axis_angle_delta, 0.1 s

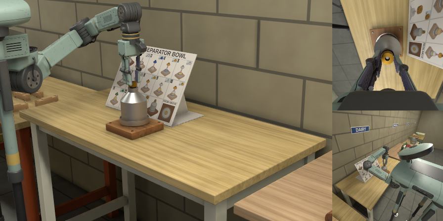R 551 -245 203, 0 0 -100, 100 -1 0, 32. Base. Camera -437 -1725 645, 58 75 -31, 79 -62 -3

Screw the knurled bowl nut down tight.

position: 0.1 0.0 0.0; rotation: -0.01 0.01 -1.00 28.5; gripper: 2.0
base: 0.0 0.0 0.0
